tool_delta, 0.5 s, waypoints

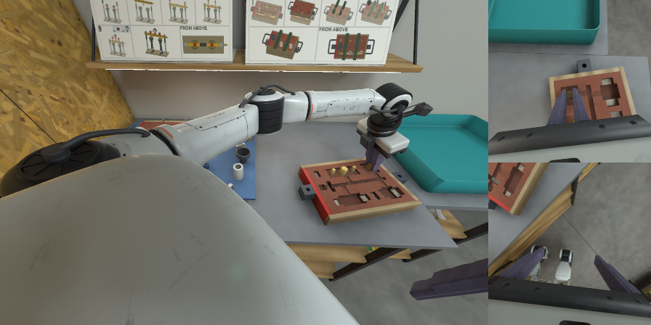R 303 301 -22, 0 100 0, 61 0 -79, 128. L 443 406 388, 40 91 6, 16 0 -99, 15. Base. Head 52 46. Camera 468, 0 71 70, 100 0 0

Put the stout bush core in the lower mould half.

R500500500 L504500491500500500515 B500500500
